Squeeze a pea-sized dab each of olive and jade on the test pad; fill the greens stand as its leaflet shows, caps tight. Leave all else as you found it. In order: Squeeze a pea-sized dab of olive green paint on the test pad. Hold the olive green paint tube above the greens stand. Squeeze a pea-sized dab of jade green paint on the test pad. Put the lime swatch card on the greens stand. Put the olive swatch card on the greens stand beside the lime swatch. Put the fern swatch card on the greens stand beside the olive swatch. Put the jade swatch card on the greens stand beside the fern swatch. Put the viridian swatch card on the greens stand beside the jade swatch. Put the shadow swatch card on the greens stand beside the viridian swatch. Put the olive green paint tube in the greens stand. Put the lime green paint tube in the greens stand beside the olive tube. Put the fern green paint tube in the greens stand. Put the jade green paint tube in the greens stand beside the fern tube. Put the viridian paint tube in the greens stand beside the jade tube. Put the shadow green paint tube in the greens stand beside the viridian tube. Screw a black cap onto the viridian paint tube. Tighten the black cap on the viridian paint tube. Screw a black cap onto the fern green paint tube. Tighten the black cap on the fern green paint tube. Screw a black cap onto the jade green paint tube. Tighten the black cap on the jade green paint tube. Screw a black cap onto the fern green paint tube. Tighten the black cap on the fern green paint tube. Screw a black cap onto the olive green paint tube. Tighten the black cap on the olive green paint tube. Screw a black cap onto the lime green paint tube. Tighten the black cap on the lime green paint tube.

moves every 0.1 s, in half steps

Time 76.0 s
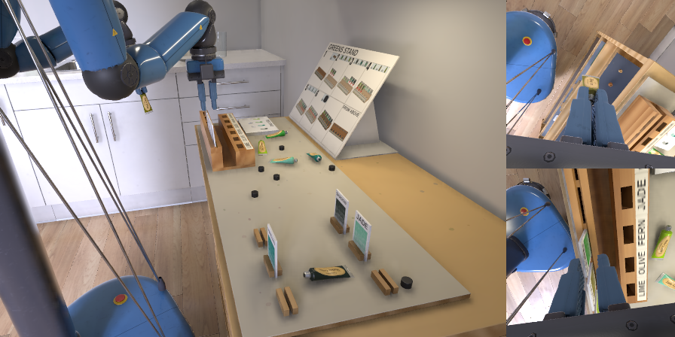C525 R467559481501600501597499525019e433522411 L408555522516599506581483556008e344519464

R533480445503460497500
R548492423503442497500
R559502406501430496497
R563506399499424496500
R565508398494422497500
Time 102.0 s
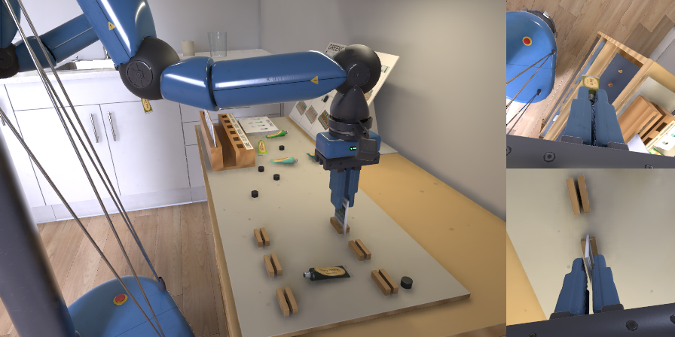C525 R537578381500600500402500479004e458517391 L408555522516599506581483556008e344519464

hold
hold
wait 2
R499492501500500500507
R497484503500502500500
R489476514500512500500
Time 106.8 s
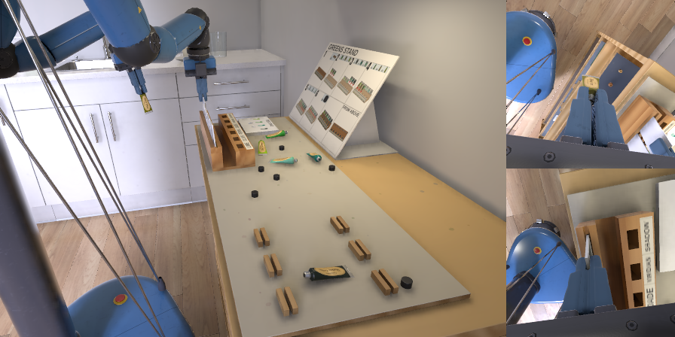C525 R457563522499600507598500522003e437510441 L408555522516599506581483556008e344519464

R499506507486500497500
R499510504493500499500
R499508501
R500506500
hold
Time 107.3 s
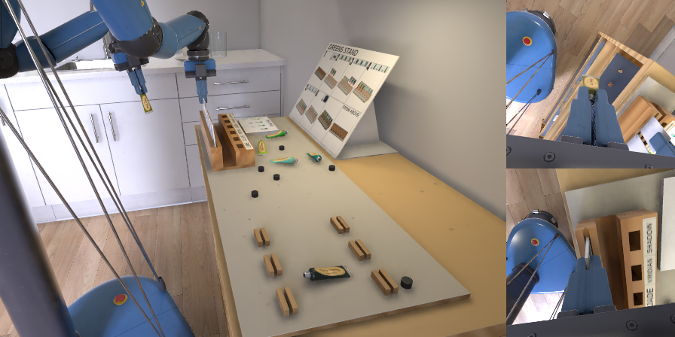C525 R457565523500600500598500522003e438507445 L408555522516599506581483556008e344519464

hold
hold
hold
R500500500500500500516
hold
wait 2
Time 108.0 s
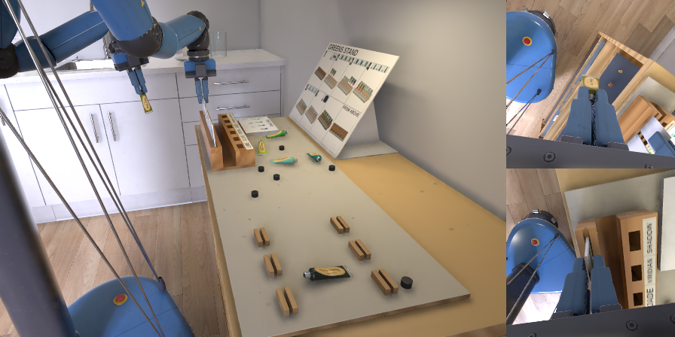C525 R457565523500600500598500522016e438507445 L408555522516599506581483556008e344519464

hold
hold
hold
hold
R500492500
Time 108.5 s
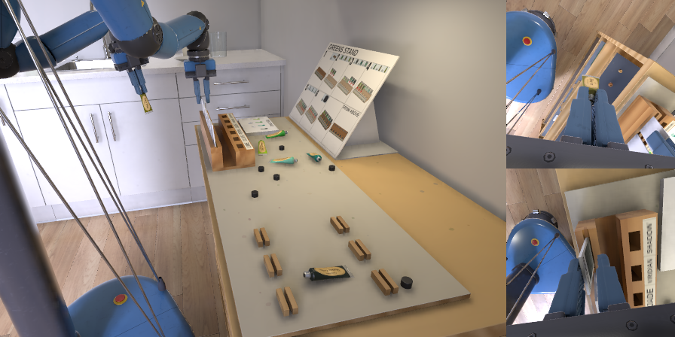C525 R457565523500600500598500522019e438507445 L408555522516599506581483556008e344519464

R500482497500498500500
R503470489500496500500
R506466475500494500500 L504498496501498499500
R513470451500490497500 L514492486500494497500
R521476427500484497500 L527484476499488496500
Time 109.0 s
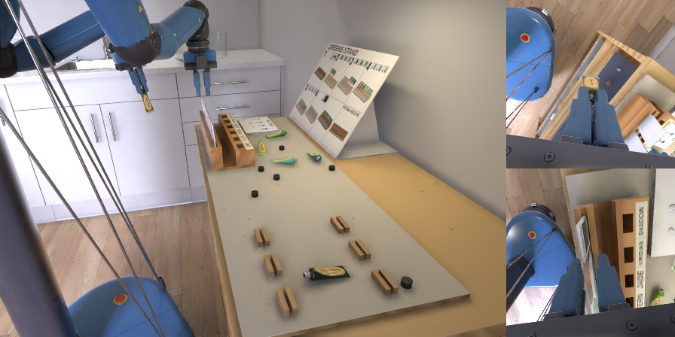C525 R459557515502600501596498529019e437510440 L411554520517598507579482558008e343519465

R528482403501480496500 L546476461496478490500
R534486386500476494500 L564468448495472486500
R537492377500474494500 L580462439490466484500
R537494377500474494500 L590458432485462484500
R535496376499474493500 L596458432479462484500
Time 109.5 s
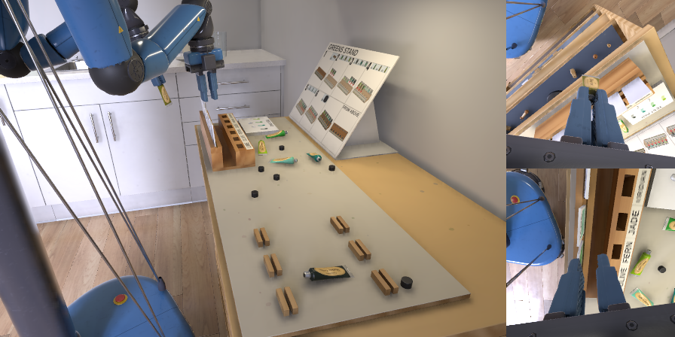C525 R468554484506600503587493550019e434520416 L431545505527596506555480581008e344521476

R537496377499472493500 L598458432476462487500
R537496377499472493500 L600458433475462494500
R535498376497474494500 L603460436473464498500
R537498375497474494500 L601470438472464502500
R537502377497474491500 L597486442473462507500
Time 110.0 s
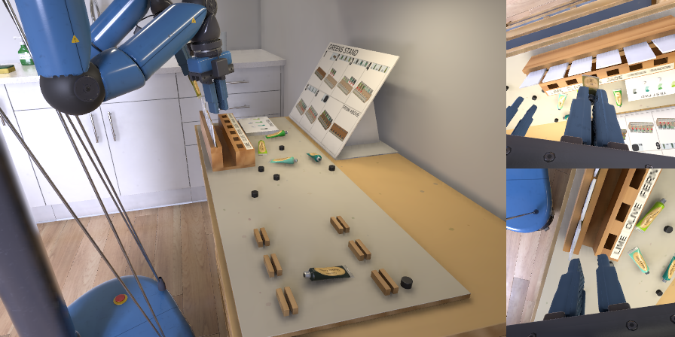C525 R478553450511599505571489570019e424523393 L458536487530595493522500597008e370523485

R535510379497474491500 L590514449476462510500
R534518383497474491500 L584542454477462511500
R530524399496478493500 L575568463479464512500
R524528418497482494500 L565582470481468518500
R518524444499486496500 L560578478490474530500
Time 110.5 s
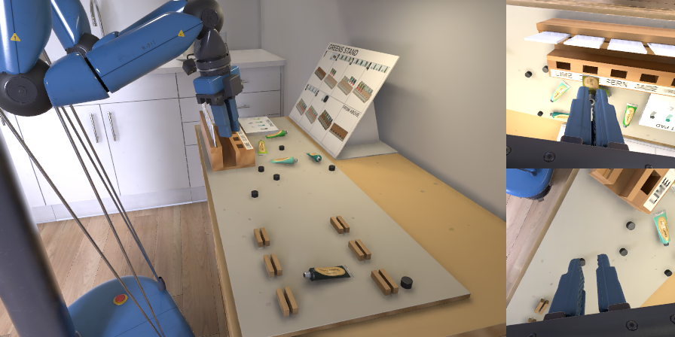C525 R485558424515599507554486583019e408521386 L479551476518597484488518598008e390520484

R510518465497492497500 L554562484495480538500
R506510483 L534538492498488527500
L513518499
L499506501
R497498500
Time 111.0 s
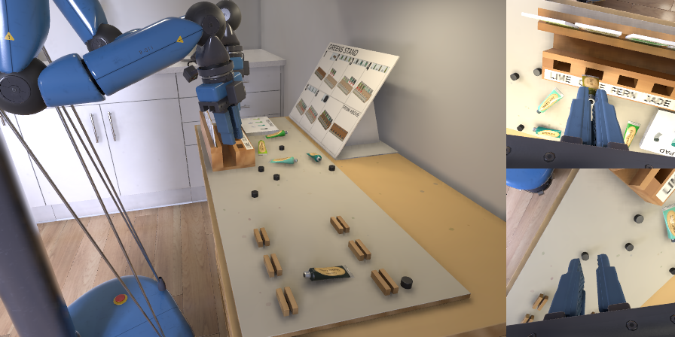C525 R487560420516599507552486584019e405521387 L485559474504599484478517596008e403515484

hold
L501500501
hold
hold
L501500501
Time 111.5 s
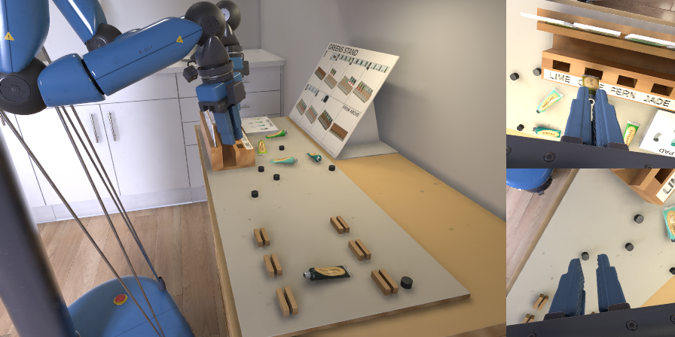C525 R487560420516599506552486584019e405521387 L485559474505599484478517596008e403515484

R500500500 L501498501
hold
hold
hold
L500504500
L499506501
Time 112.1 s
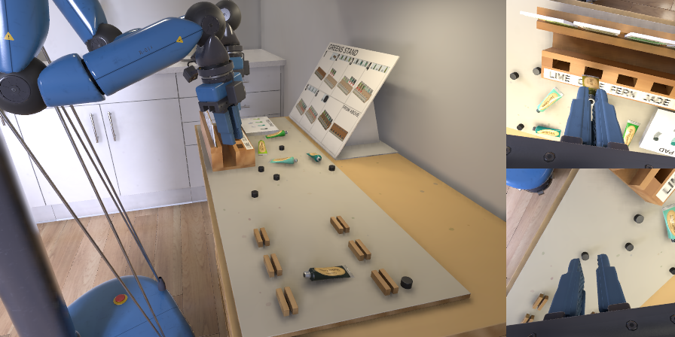C525 R487560420516599506552486584019e406521387 L485559475505599484478517596008e404514484

L499510501499500501500
L499512501
L499510501
L499506501503500500500
L500508497510500502500
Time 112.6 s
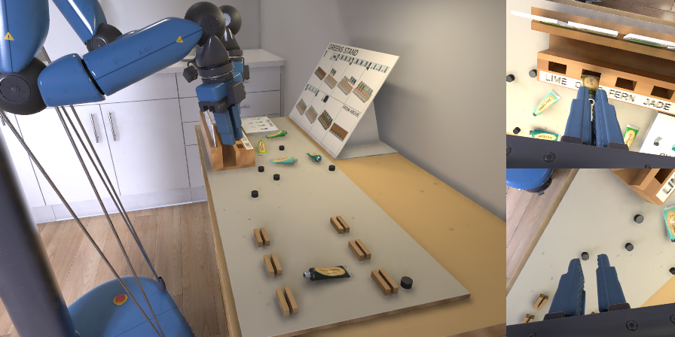C525 R487560421516599506552486584019e406521387 L485562475504599484478517596008e403515484

L503512492517500503500
L504514487521500504500
L503518486521500504500
L502524490513500502500
L500528497
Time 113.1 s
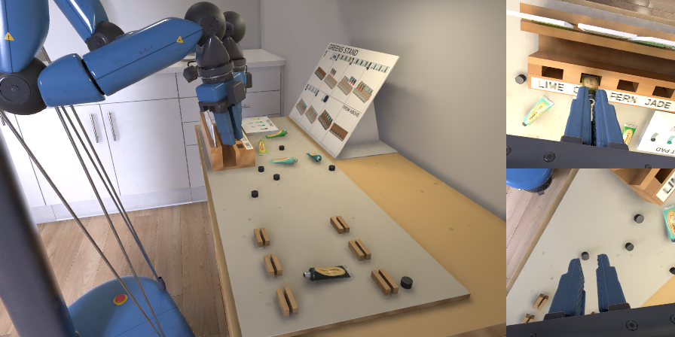C525 R487560420516599506552486584019e406521387 L486567472501600500478500597008e406513480

R500498500 L500524500500500500500
L500518500
L500510500
hold
hold
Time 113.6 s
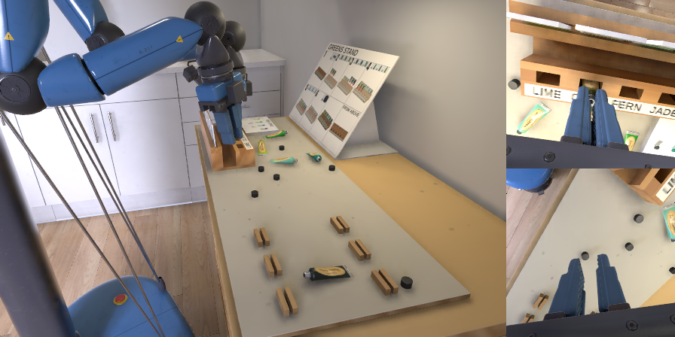C525 R487560420516599506552486584019e406521387 L485571472500600500478500597008e406513480

hold
hold
hold
L499498499
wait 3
L499500501500500500514
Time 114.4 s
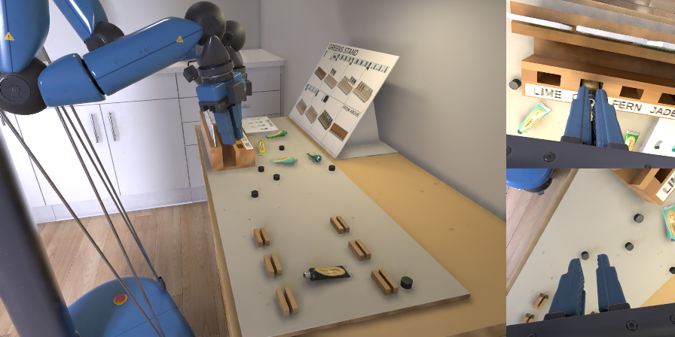C525 R487560420516599506552486584019e406521387 L485571472501600500478500597008e405513480

L499500501500500500511
hold
hold
hold
hold
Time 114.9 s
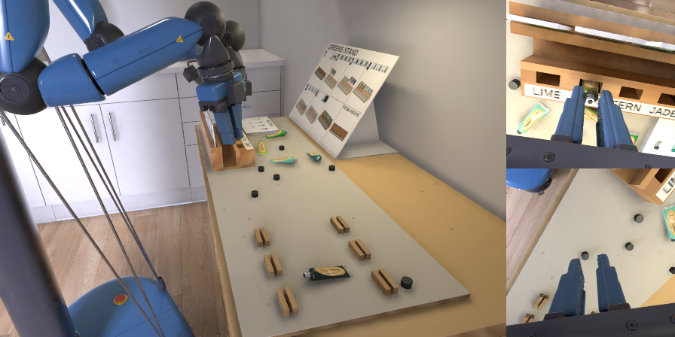C525 R487560420516599506552486584019e406521387 L485571472501600500478500597019e405514480

hold
hold
R500500500500500500512 L500492500
L497484500
R500500503 L489470503
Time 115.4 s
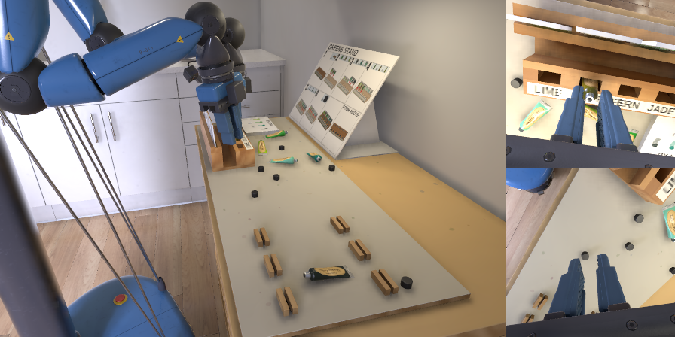C525 R487560420516599506552486584019e406521387 L485569472501600500478500597019e405514480

R501502510500504500500 L476456507
R507506527501512501500 L455446514500500497500
R512512547501520504500 L433444518500500494500
R519518574503532509500 L415454524
R526522595504542510500 L403470527500500497500
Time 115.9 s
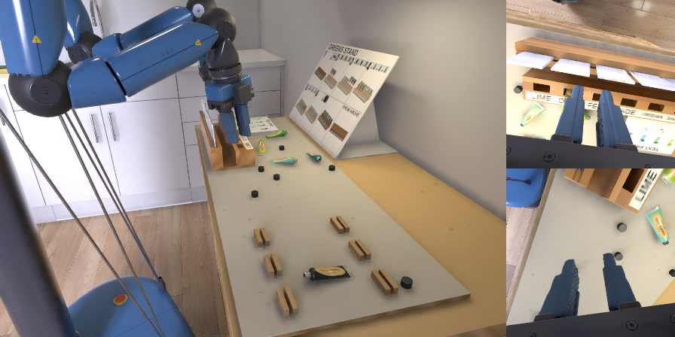C525 R490564433512599505568488572031e414522389 L468555477505600500478501597019e392519482

R531522612504550510500 L401498527500500500500
R533522619503552511500 L406522527500500503500
R531524621501554510500 L423536522500500506500
R531526618501554510500 L445536515501500507500
R530530608501550510500 L469526508
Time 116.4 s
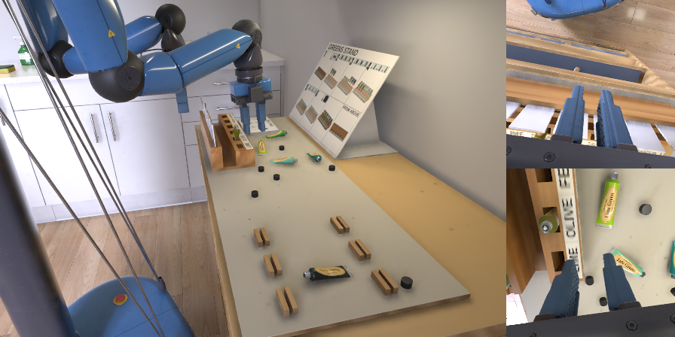C525 R499571465504600501595495530031e438522407 L448561483502600500478500598019e370523484

R527534597500546508500 L484514504500500503500
R520532575500536506500 L496504501500500503500
R515524553501524504500
R510512527501514501500
R504504510
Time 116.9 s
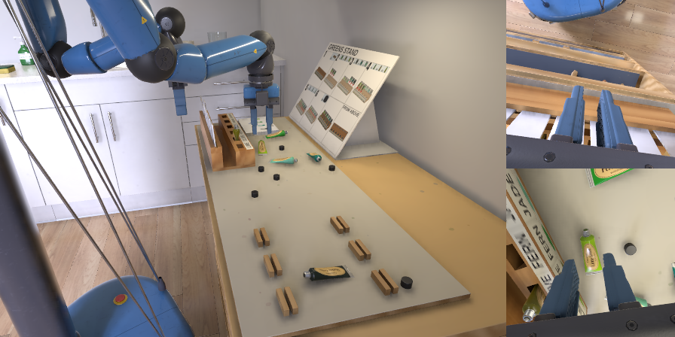C525 R503577481500600500600500505031e449516421 L447562483501600500478500598019e369523484

hold
hold
hold
hold
R501508499
R500518497500502500500
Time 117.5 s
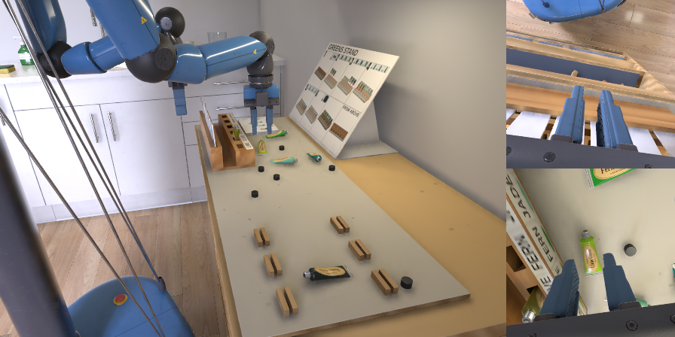C525 R503578481500600500600500506031e449516421 L447562483501600500478500598019e369523484

R499530493
R500538492
R500538494
R501534499
R500526500
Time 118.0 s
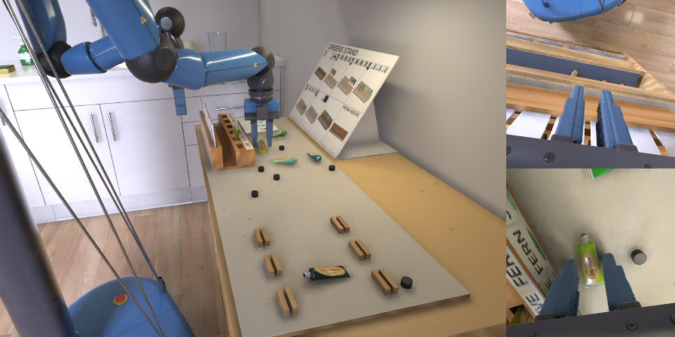C525 R503587479500600500600500505031e450516421 L447562483501600500478500598019e369523484

R500516500
hold
hold
R499500499500502500497
hold
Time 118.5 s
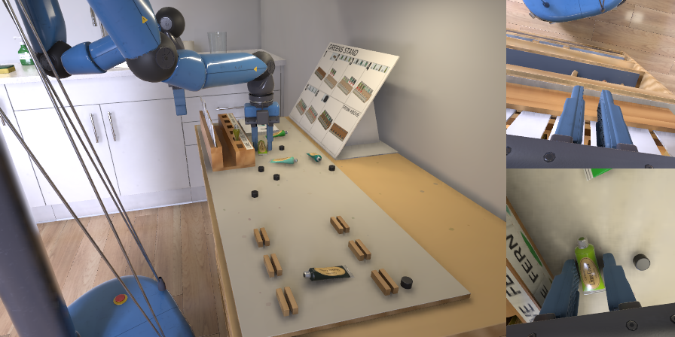C525 R503590479500600500600500504031e450516422 L447562483501600500478500598019e369523484

hold
hold
R500500500500500500497
hold
R500498500500500500497
hold
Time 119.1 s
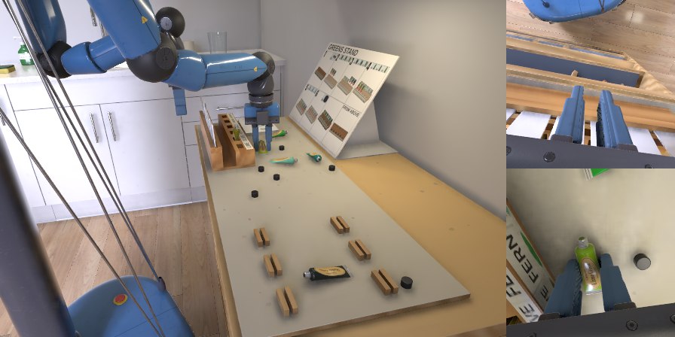C525 R503590479500600500600500504025e450516421 L447562483501600500478500598019e369523484

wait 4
R497498500
hold
hold
hold
R500494500 L506494506497506497500
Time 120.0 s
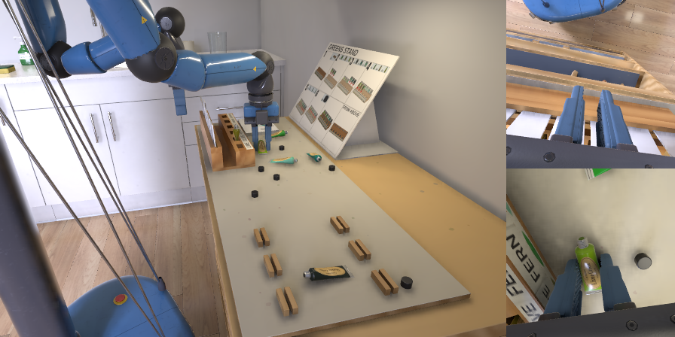C525 R503590479500600500600500504025e450516421 L447562483501600500478500598019e369523484

R499484501501498501500 L513484513493514496500
R494466508507494504500 L525470526487528490500
R489448514513488507500 L538458536483542483500
R481430524521480513500 L549446547478554474500
R476416532530472516500 L557436556476562467500
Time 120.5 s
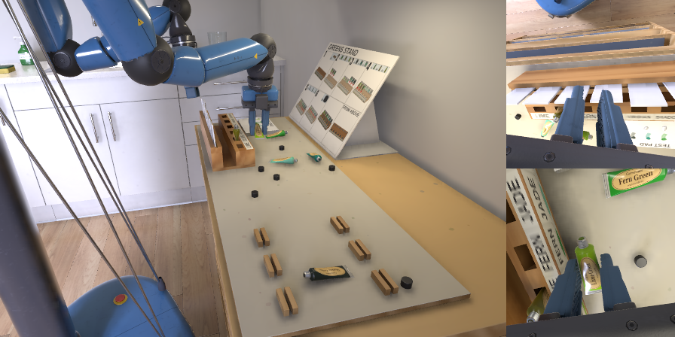C525 R500578482494599510599505513025e449517419 L455553491511598484510515598019e375523486

R470402541537466517500 L562432560479564462500
R466392545544464519500 L562432560482564459500
R464390546546464516500 L562434557484562455500
R466398545547468513500 L560440553488556453500
R466422545541474510500 L555456539492546457500
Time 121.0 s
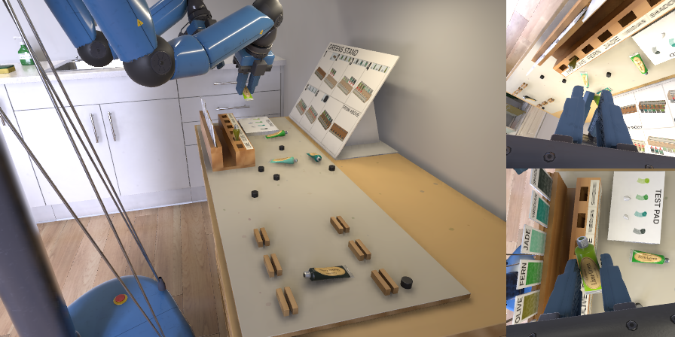C525 R491548495471585544587505548025e450517417 L474534508532583454572510569019e390519498

R467450543532478507500 L548476523493534465500
R473478535521486504500 L535494507496522476500
R483496525513494504500 L524506496499512487500
R490502513506498503500 L513508493500504494500
hold
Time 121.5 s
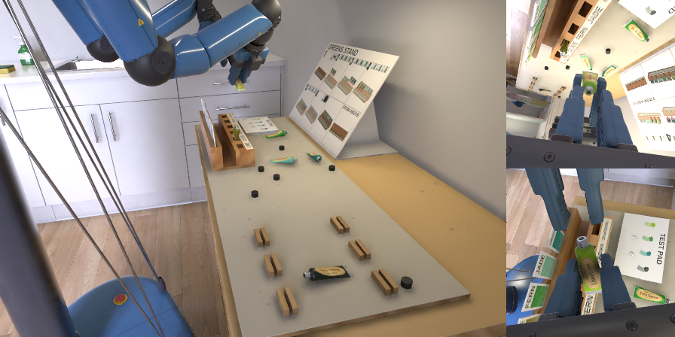C525 R485544502464577553582500557025e450517418 L481533509537576446583500556019e395516502

R500500500
hold
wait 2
L500500500
L500502497
L501506493
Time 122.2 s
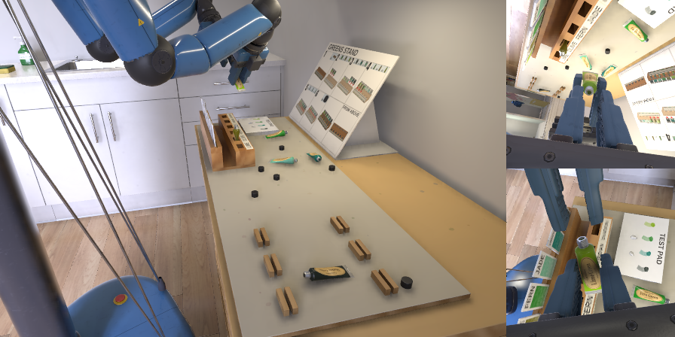C525 R486545502464577553583500556025e450517418 L481533509537576446582500557019e394516502

L506512489500498497500
L509518486
L507518487
L504510490
L501504496
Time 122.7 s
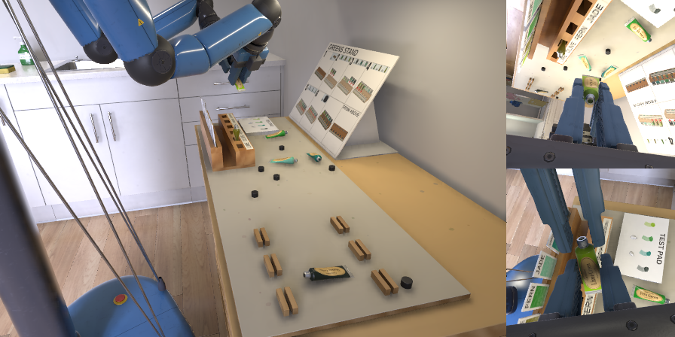C525 R486545502464577553583500556025e450517418 L483537506539575447582499557019e393517500

hold
L500500500500500500481
hold
hold
hold
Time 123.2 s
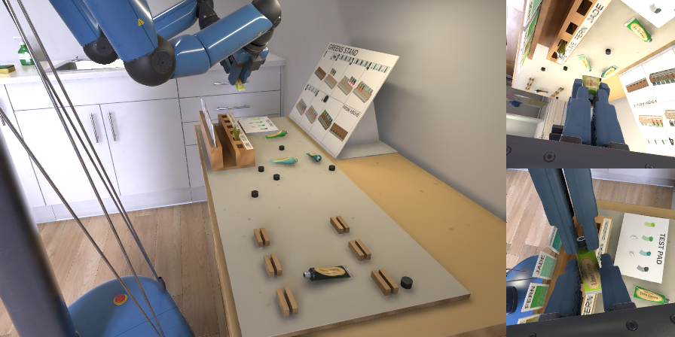C525 R486545502464577553583500556025e450517418 L483538506539575447582499557008e393517500

hold
hold
R497500500500500500510
hold
hold
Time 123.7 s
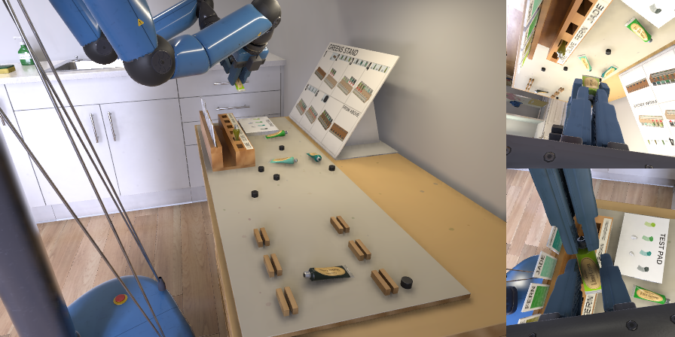C525 R485545502464577553583500556025e450517418 L483538506538575447582499557008e393517500

R500498500
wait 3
R500500500
hold
hold
R503492494
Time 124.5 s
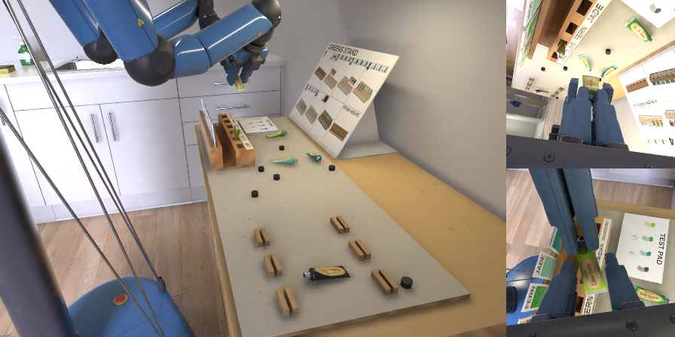C525 R485544502464577553583500556035e450517418 L483537506539575447582499557008e393517500

R506486489
R510480476500498497500
R515478461499496493500 L500500497500498503500
R518490444496492487500 L500504483500490508500
R515506427493488482500 L502508467501482518500
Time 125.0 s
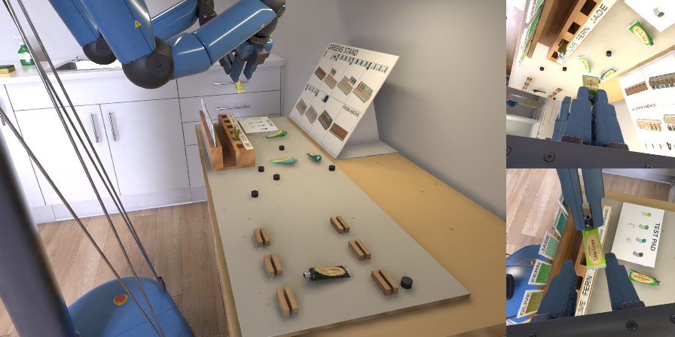C525 R489541492467580550580495560035e450518415 L483538503538577449579503562008e393517499

R517518405490482473500 L502514445501470533500
R520524389488478467500 L505518425499456542500
R520528380486476466500 L507522407504446550500
R518530379483474466500 L510524398506438552500
R520530377482472467500 L511530397508432551500
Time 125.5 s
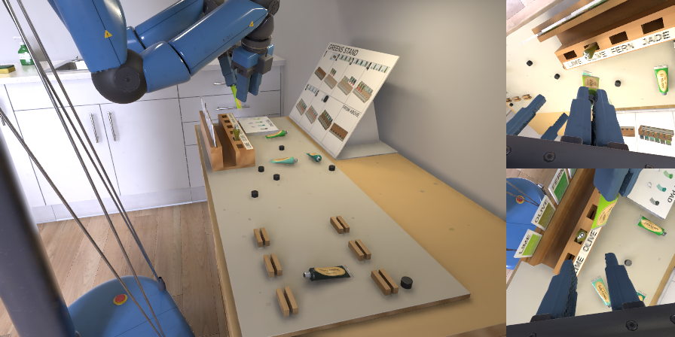C525 R494548461485593534561482577035e440522404 L485544480521592466534525590008e397517490

R520530377481472469500 L514538403509432547500
R520530377479472467500 L512546418511438540500
R520530377478472469500 L511550434512446530500
R520530377478472471500 L506544455511462520500
R520530380476472473500 L502534473506476511500
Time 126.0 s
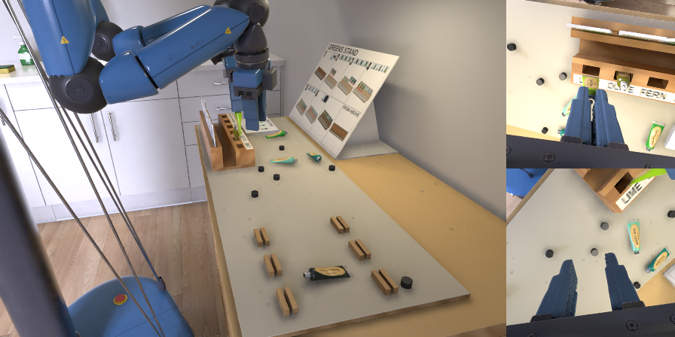C525 R500556427505599515534484593035e426523395 L488557462505598483481518597008e406513480

R517526394476474476500 L502518487501488504500
R514520414479480481500
R511514439485486487500
R506508463490490493500
R503504483
